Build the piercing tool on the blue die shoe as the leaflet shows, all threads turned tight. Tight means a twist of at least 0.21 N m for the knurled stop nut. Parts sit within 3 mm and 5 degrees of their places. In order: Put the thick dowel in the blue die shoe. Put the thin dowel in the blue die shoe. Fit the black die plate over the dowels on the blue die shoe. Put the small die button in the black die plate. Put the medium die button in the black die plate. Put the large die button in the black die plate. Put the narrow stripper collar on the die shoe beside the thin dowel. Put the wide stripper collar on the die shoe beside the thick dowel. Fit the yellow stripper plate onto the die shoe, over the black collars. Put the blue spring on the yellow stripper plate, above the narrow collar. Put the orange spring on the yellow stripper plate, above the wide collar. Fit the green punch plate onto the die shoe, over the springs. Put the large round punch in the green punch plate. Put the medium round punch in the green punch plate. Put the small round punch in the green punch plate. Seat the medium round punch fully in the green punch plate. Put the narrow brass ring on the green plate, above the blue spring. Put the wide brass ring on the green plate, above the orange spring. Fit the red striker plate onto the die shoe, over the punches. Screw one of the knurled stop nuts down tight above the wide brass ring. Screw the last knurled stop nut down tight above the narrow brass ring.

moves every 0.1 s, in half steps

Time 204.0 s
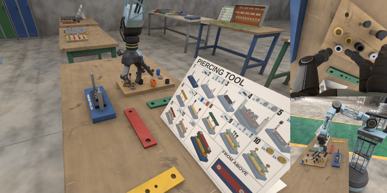C532 R484598448500600500563500577037t500469676i530624657m500529678r470625657e499456359

R500512500
R500526500502500499500
R498526501
R500518500
hold
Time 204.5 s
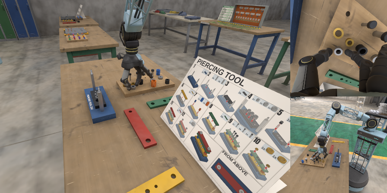C532 R484603448500600500563499577037t500469676i530624657m500529678r470625657e499460361

hold
R500500500
hold
Rt500501500m500499500
Rt500504500m500496500
hold
Rt500504500m500496500
Rt500504500m500496500
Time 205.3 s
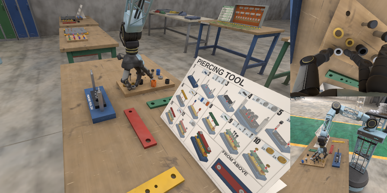C532 R484603448501600500563499577030t500472676i530624657m500526678r470625657e499460361

Rt500504500m500496500
Rt500504500m500496500
Rt500504500m500496500
Rt500501500m500499500
Rt500503499i500499501m500495498r500497502
Rt500506498i500495504m500490497r500493506
Ri500491508m500489496r500493506
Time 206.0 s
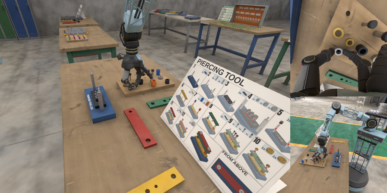C532 R484603448501600500563499577022t500476676i530623659m500522678r470622659e499460361

R500498500t500508497m500488496r500492506
R500490500i500492506r500492506
R499478498i500492506r500492506
R491466492500502500500t500507498i500492506r500492505
R481460482500506500500i500492505r500492505
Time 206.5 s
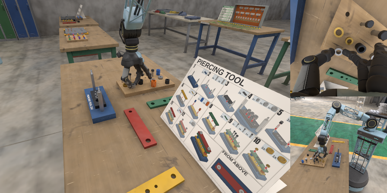C532 R483599448501600501564499577021t500477675i530611668m500521677r470610668e498456359

R466462468501510502500i500496502r500492505
R451466457501516502500r500492505
R440472442498522501500i500497502r500492504
R433478436498524501500i500494503e488454481
R429484434498526501500e488458484
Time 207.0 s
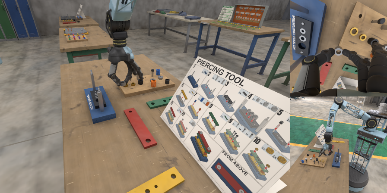C532 R469590435501600501576499565021t500476675i530604672m500521677r470598675e496443353

R429488431498528501500i500497501r500496502e487460487
R430494433498528501500i500496502e488466491
R433500436498524501500e489476496
R440506442498518501500i500495502r500499500e493486500
R449512453498514501500e498498504
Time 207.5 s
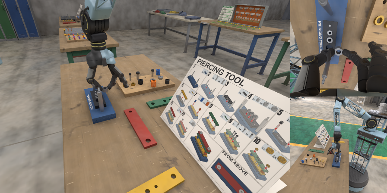C532 R451589417501600501589499546021t500476675i530597676m500521677r470594677e493434352

R464522467498510501500
R479528479498506501500
R490524490
R495518496
hold
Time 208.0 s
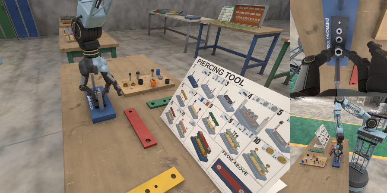C532 R445595412500600500591500541021t500476675i530595676m500521677r470594676e494438354

R500502500
hold
hold
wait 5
R500502500504500502500
R500508500509500505500
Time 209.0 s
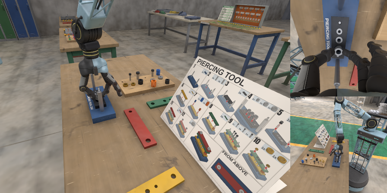C532 R445596412500600501591500541021t500476675i530595676m500521677r470594676e494439354

R500508497510500507500
R500506497509500505500
R499504498505500504500
hold
R502502499
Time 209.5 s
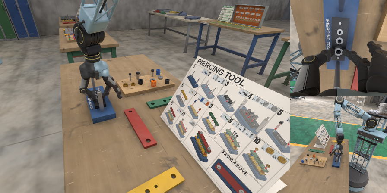C532 R445597412495600507591501541021t500476675i530595676m500521677r470594676e497441349

R502502496
hold
R500500497499500498500
R500500500496500498500
R498500504492500496500
